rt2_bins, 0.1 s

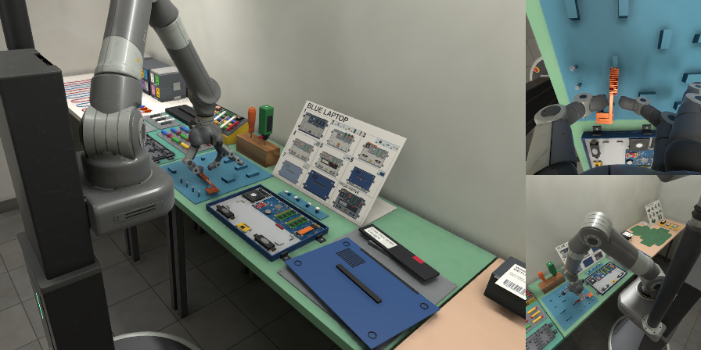R 445 260 50, 0 0 -100, 100 -5 0, 16, tips 0 -21 158, 30 122 159, 0 18 160, -30 124 157. Base. Camera -224 -868 737, 56 68 -47, 79 -61 5

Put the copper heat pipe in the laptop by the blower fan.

0 128 128 122 128 128 128 228 128 128 128 128 128 128 128 128 128 128 128 128 128 128 128
